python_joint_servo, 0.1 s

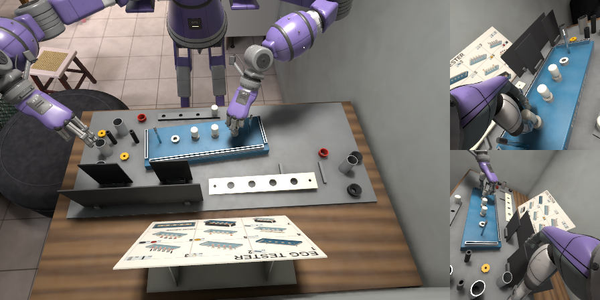R joints 113 55 -66 67 106 -82 -46, 593 -317 233, 0 0 -100, 53 85 0, 96, tips 15 -12 123, 23 106 124, 6 106 125, -10 40 66. L joints 133 54 -117 121 61 -45 51, 498 129 112, 0 0 -100, -87 49 0, 19, tips 15 -28 125, 24 -61 125, 6 -62 126, -10 -41 60. Torso joints 410. Base. Camera 989 58 797, -49 4 -87, 6 100 1
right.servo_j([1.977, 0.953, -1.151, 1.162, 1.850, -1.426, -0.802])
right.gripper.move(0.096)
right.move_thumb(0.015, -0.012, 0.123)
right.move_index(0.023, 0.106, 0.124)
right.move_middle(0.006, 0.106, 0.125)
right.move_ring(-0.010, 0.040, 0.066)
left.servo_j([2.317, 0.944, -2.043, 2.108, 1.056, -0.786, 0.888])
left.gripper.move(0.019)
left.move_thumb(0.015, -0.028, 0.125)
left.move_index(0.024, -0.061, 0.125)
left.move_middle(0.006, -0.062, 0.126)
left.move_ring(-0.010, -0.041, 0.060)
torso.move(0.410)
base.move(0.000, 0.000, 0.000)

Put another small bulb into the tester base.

left.servo_j([2.306, 0.945, -2.037, 2.107, 1.048, -0.787, 0.889])
left.gripper.move(0.004)
left.move_thumb(0.015, -0.033, 0.124)
left.move_index(0.024, -0.060, 0.125)
left.move_middle(0.006, -0.059, 0.124)
left.move_ring(-0.010, -0.042, 0.060)
